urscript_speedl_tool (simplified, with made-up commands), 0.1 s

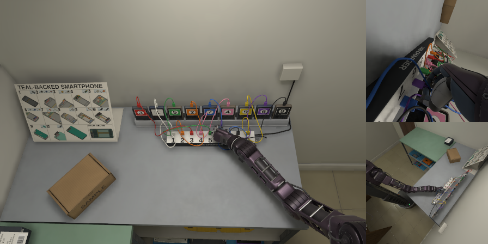R 70 1172 668, 1 46 89, -100 -5 4, 0, tips 15 30 90, 17 45 90, 5 37 60, -8 34 54, -17 33 48. Base. Camera 1240, -7 85 52, 100 8 0

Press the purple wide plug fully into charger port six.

speedl(in_tool([0.017, 0.003, 0.001, 0.00, 0.00, 0.00]), a=5)
rq_move(255)
set_thumb([0.000, 0.017, -0.005])
set_index([-0.001, -0.013, -0.007])
set_middle([0.000, 0.000, 0.000])
set_ring([0.000, 0.000, 0.000])
set_little([0.000, 0.000, 0.000])
set_base([0.000, 0.000, 0.00])
